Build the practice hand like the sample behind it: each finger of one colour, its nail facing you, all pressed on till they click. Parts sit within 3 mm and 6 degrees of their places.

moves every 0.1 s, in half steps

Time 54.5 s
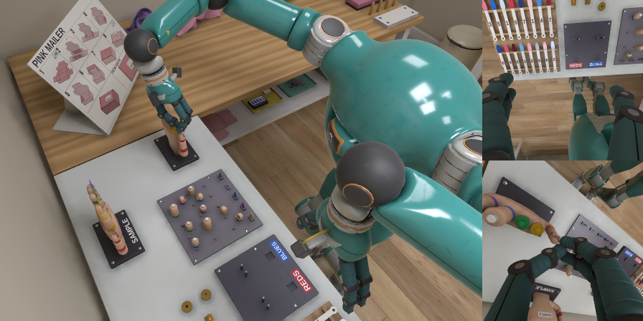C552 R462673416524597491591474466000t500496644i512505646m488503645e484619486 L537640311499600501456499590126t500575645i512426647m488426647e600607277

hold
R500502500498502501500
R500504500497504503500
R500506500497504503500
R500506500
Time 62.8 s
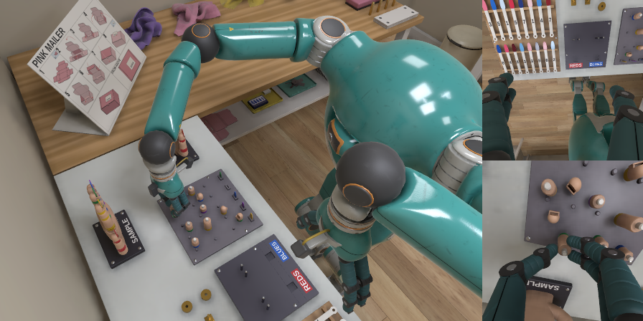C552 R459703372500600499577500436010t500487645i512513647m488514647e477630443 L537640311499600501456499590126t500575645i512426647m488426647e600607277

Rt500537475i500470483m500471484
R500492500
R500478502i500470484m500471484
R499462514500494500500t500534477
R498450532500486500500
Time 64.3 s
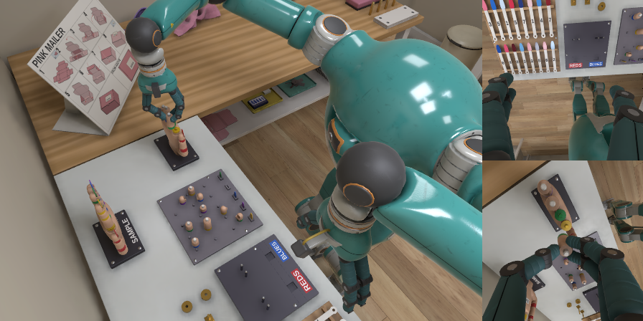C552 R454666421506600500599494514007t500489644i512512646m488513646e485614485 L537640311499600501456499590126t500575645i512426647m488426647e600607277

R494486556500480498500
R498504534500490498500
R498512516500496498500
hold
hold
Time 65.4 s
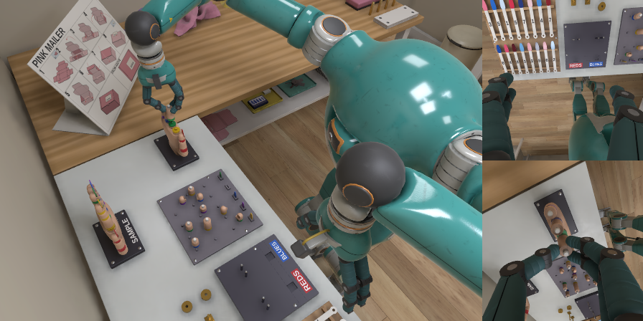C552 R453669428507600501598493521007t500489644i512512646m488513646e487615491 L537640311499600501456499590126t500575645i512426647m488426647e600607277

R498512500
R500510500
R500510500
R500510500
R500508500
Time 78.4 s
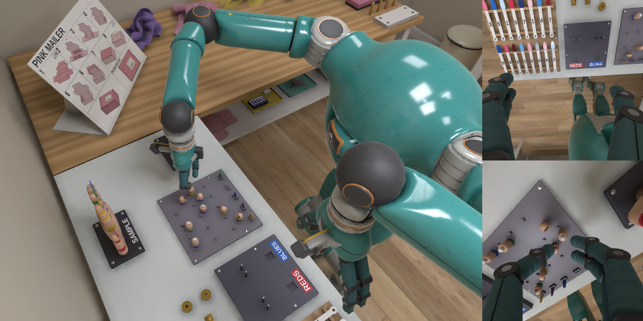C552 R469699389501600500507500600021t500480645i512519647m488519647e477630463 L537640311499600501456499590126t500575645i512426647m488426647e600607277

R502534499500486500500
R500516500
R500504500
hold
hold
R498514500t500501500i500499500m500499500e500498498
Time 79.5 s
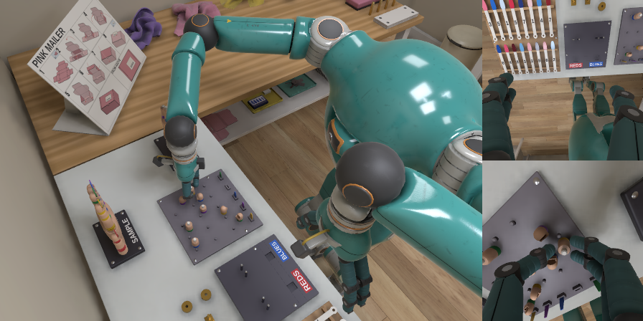C552 R468708389500600500503500600019t500481645i512518646m488518647e476634461 L537640311499600501456499590126t500575645i512426647m488426647e600607277

hold
Rt500504500i500496500m500496500
Rt500505500i500495500m500495500
Rt500505500i500495500m500495500
Rt500505500i500495500m500495500
Rt500500499i500499500m500495500
Rt500501499i500499499m500499499
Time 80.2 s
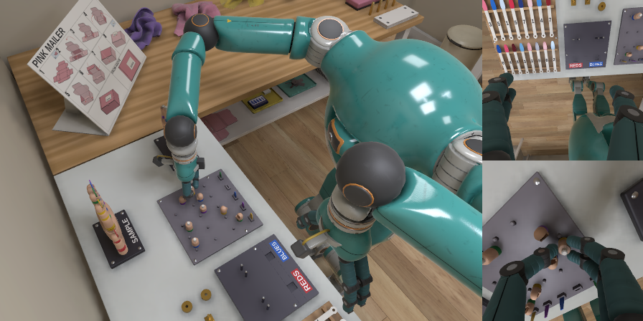C552 R468708389500600500503500600010t500486646i512513647m488513647e476634461 L537640311499600501456499590126t500575645i512426647m488426647e600607277

Rt500515493i500488495m500489495
Rt500529485i500479490m500480490
R500498500i500479490m500480490
R500486500t500525486
R500470502500494500500i500479490m500480490
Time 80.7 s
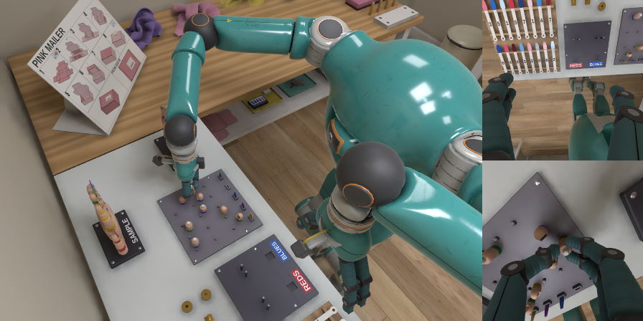C552 R468707389500600500503500600005t500489644i512512646m488511646e476634461 L537640311499600501456499590126t500575645i512426647m488426647e600607277

R497456512500476500500
R494446523500456500500
R490440532500438500500
R488440538498424500500
R488446538500420502500t500526485i500477489m500479490
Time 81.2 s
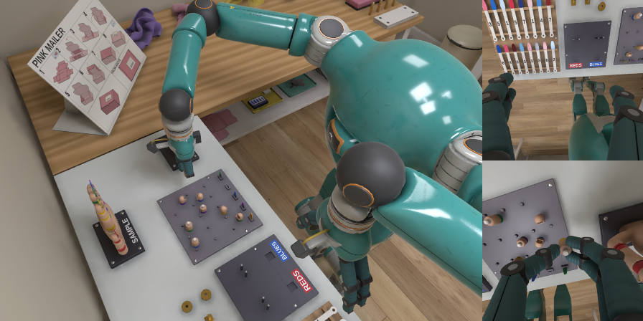C552 R466693396499600499458501591005t500489644i512512646m488511646e478627470 L537640310499600501456499590126t500575645i512426647m488426647e600607277

R489448536500418502500t500529482i500475487m500476488
R489452536501418502500t500532479i500472485m500473486e512478536
R489454536501418502500t500533477i500471484m500472484e513474532
R489456534501418502500
R489456534501416502500t500532478
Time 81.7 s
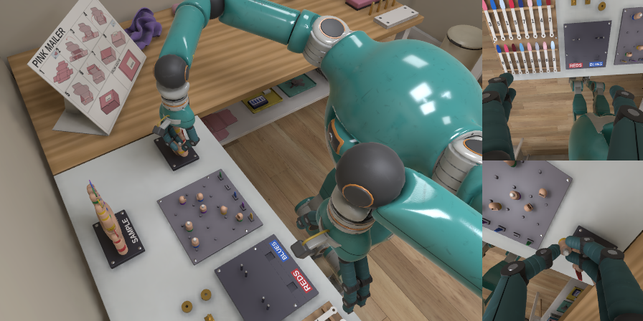C552 R463679406496600497407498536004t500490644i512512646m488511646e481621480 L537640310499600501456499590126t500575645i512426647m488426647e600607277

R489454536501416502500
R488454540501418502500
R487452544501420502500
R485452544503424503500
R485456544503432503500
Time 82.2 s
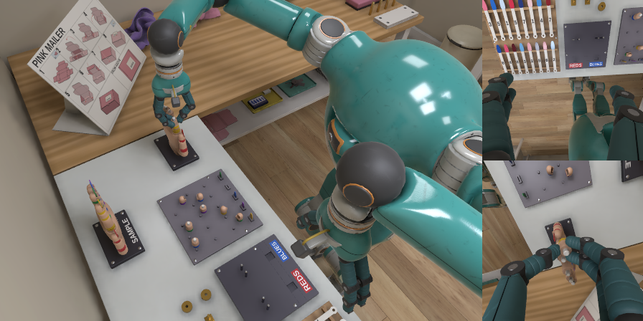C552 R460666417495600496408494462004t500490644i512512646m488511646e486618489 L537640311499600501456499590126t500575645i512426647m488426647e600607277

R487464542501446502500e519484530
R490484532501464502500
R493502519501480502500
hold
R500504502500498500500
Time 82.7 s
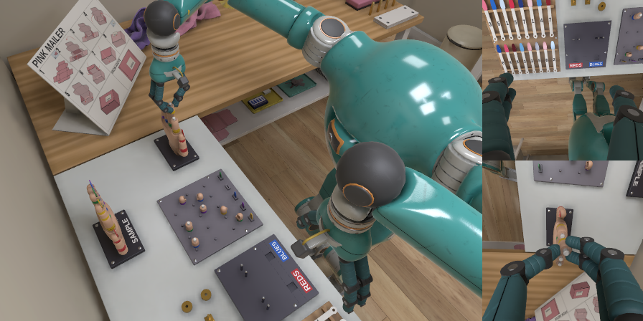C552 R457662424494600495423492436004t500490644i512512646m488511646e489617495 L537640311499600501456499590126t500575645i512426647m488426647e600607277

hold
R500500500
R500500498
R503506497498500500500
R505512495
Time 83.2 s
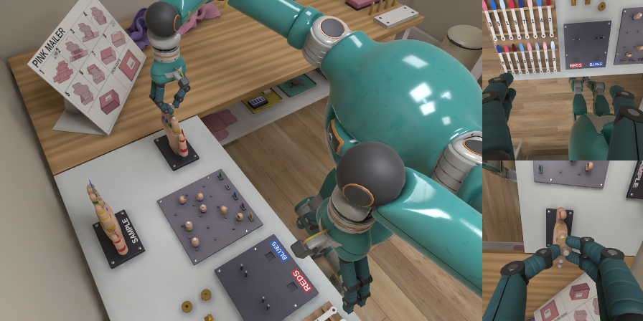C552 R458663424494600494424492436004t500490644i512512646m488511646e489617495 L537640310499600501456499590126t500575645i512426647m488426647e600607277

R505512497498500500500
R502512500
R500512502
R500512500
R500510500
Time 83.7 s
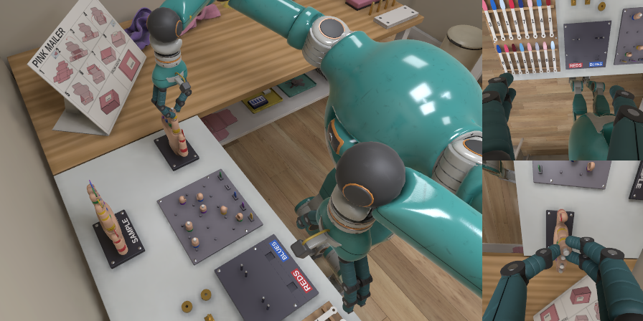C552 R458667424495600494424492436004t500490644i512512646m488511646e489618496 L537640311499600501456499590126t500575645i512426647m488426647e600607277

R500508500
R500506500
hold
Rt500527484i500474486m500475487
Rt500522488i500478489m500480490
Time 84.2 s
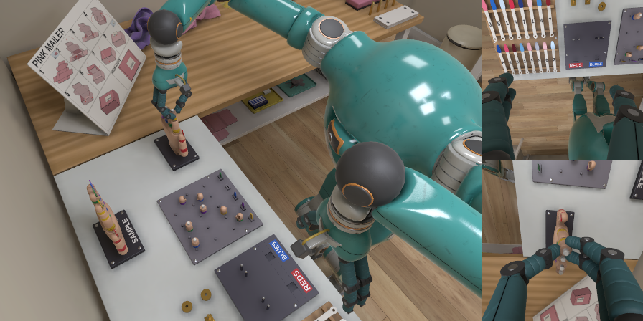C552 R458668424494600494424492436005t500490644i512512646m488511646e489618496 L537640311499600501456499590126t500575645i512426647m488426647e600607277

hold
R500510500
R500520500
R500524500
R500530500t500526485i500476488m500477489
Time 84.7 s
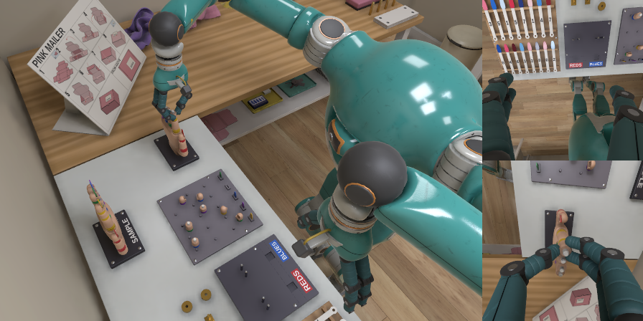C552 R458669424493600493424491436005t500489644i512511646m488511645e489619496 L537640311499600501456499590126t500575645i512426647m488426647e600607277

R500530500t500531480i500475487m500475487
Rt500533477i500472485m500473485
R500518498
R500506498t500532478
R500500498
R500494498
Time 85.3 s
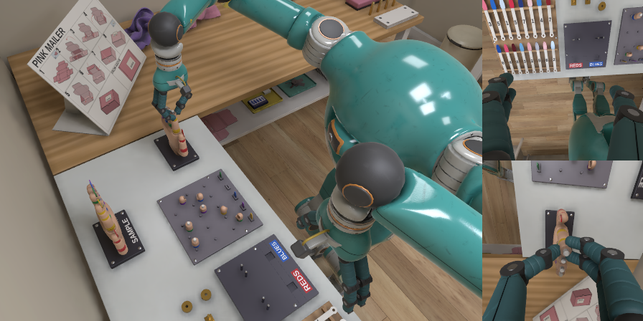C552 R458669424494600494424492436004t500490643i512512646m488511645e489619496 L537640311499600501456499590126t500575645i512426647m488426647e600607277

R500494498
R500494498
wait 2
R500496498t500518491i500485494m500485494
R500494498t500501500i500499500m500499500
R500482498t500499500i500501500m500501500
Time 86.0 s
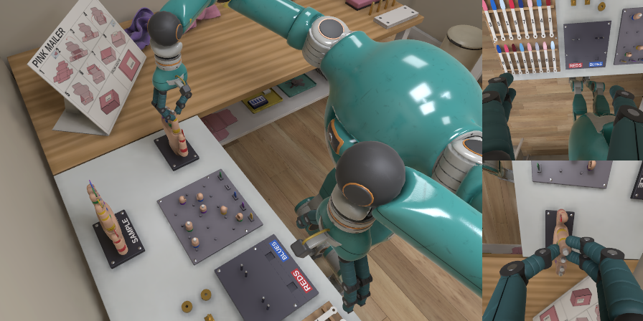C552 R458668424495600494424492436008t500488645i512513647m488512646e489619496 L537640311499600501456499590126t500575645i512426647m488426647e600607277

R503468495t500498499i500502499m500502499
R516464479500498500500t500498499i500503499m500503499
R528478462502496500500t500496500i500504500m500504500
R539504442502492499500t500496501i500504501m500504501e480496458
R549530428502490499500t500496501e474504446
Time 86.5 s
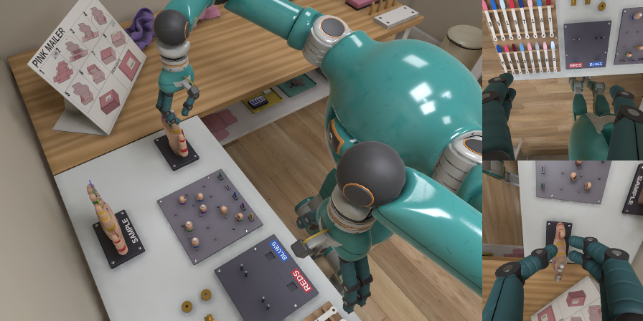C552 R465664413495600494427492432015t500484644i512516646m488516646e486617490 L537640311499600501456499590126t500575645i512426647m488426647e600607277

R552548422504488499500m500502501e470514437
R552556424505488497500t500498501e471520433
R550558426503488497500e475522428
R549564428503486497500e477528426
R548564432502486499500e482532425
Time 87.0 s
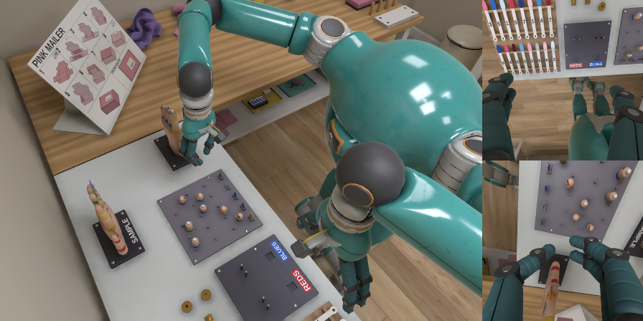C552 R479680393498600498435497424019t500481645i512517646m488517647e479622470 L537640311499600501456499590126t500575645i512426647m488426647e600607277

R546566431502488499500e486534426
R545566435500488498500e491532428
R542570438501488496500
R535560449500492498500
R526554461500494498500
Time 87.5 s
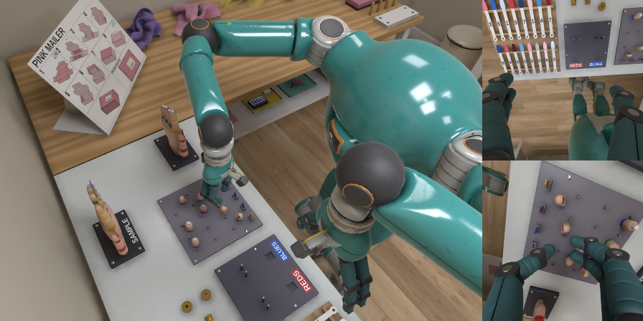C552 R490697377500600500443500418019t500481645i512517646m488517647e476632451 L537640310499600501456499590126t500575645i512426647m488426647e600607277

R514540479
R507530489
R503516497
hold
hold
hold
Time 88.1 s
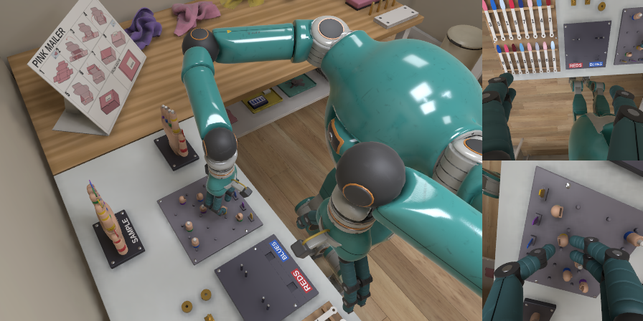C552 R492703374501600500444500417019t500481645i512517646m488517647e477636447 L537640311499600501456499590126t500575645i512426647m488426647e600607277

R501508502501498502500
R501518504501496502500
R501524504
R501526502
R500524500
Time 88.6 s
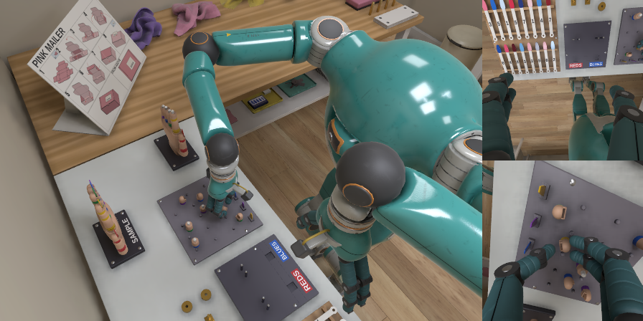C552 R492708375500600500445500416019t500481645i512517646m488517647e477638447 L537640311499600501456499590126t500575645i512426647m488426647e600607277

R498518500
hold
hold
hold
R500500500t500505500i500495500m500495500
hold
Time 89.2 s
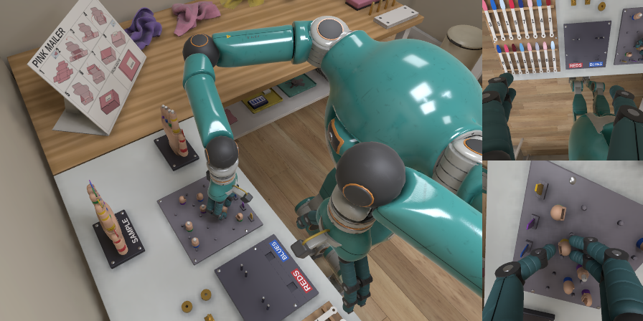C552 R492710375499600500445500416017t500482645i512517647m488517647e477640447 L537640311499600501456499590126t500575645i512426647m488426647e600607277

Rt500505500i500495500m500495500
Rt500505500i500495500m500495500
Rt500499500i500495500m500495500
Rt500507497i500495498m500495498
Rt500521489i500485492m500484492
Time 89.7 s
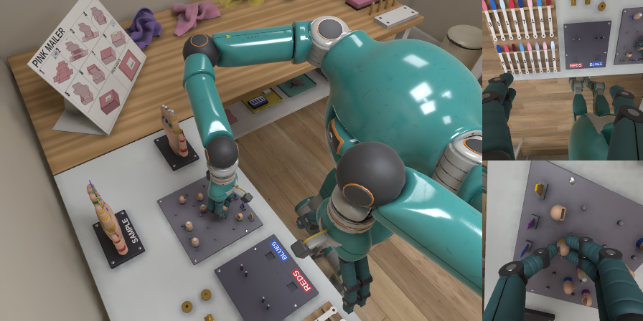C552 R492710375499600500445500416009t500485646i512511647m488511647e477640447 L537640311499600501456499590126t500575645i512426647m488426647e600607277

Rt500534479i500476486m500476486
R500492500t500535476i500473484m500473484
R500478500i500471484
R494460509500502500500t500532478
R483448525500504502500t500531479i500470483
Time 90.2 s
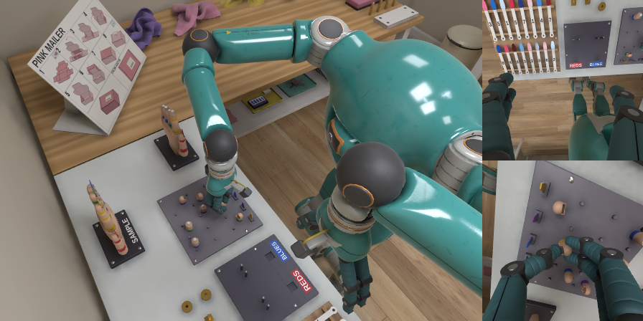C552 R491703376499600500444500417002t500491643i512511646m488509645e477637448 L537640310499600501456499590126t500575645i512426647m488426647e600607277

R473438541498510501500
R462428552498514501500
R458422562497518503500
R454424567497520503500e511450579
R454426567497520503500
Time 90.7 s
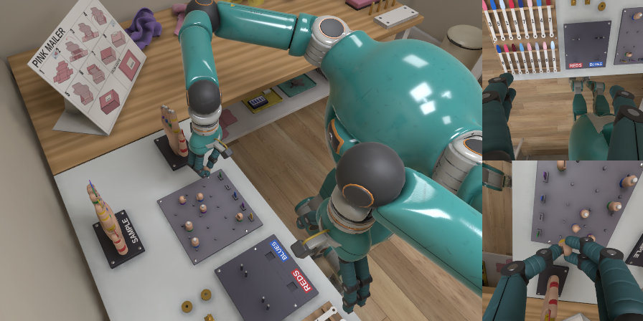C552 R480684392496600497432495427002t500491643i512511646m488509645e477626466 L537640311499600501456499590126t500575645i512426647m488426647e600607277

R454426567497522505500
R452428568497522505500
R451432570497520503500
R451432570497520503500
R449434570497520503500
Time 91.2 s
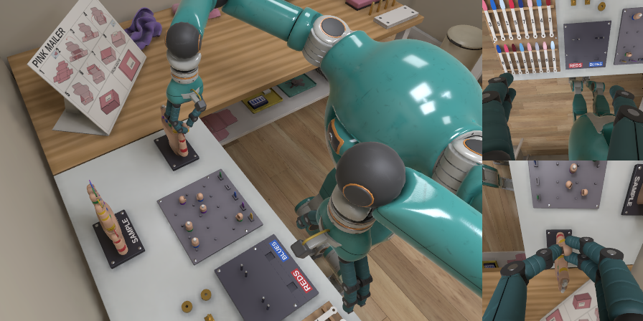C552 R467664412491599495419490442002t500491643i512511646m488509645e484617486 L537640311499600501456499590126t500575645i512426647m488426647e600607277

R452444566497516503500
R459456558498510501500
R470474544500506500500
R481496526500504502500
R490508514
